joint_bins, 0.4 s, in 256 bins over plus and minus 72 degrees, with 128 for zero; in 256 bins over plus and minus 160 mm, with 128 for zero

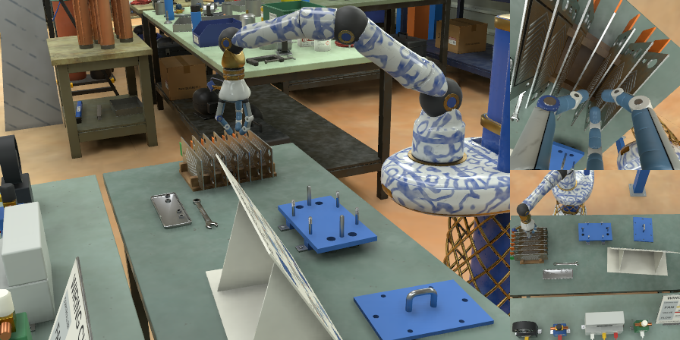R joints -3 46 -43 69 31 76 135, 588 -198 136, 1 0 -100, -99 -11 -1, 23, tips 0 -20 147, 17 10 146, -17 10 146. Torso joints 510. Base. Camera 929 1502 703, -21 -90 -37, -97 24 -5

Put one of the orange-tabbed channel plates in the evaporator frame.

128 129 129 130 129 125 127 24 128 134 126 121 124 125 135 124 125 128 128 128 128
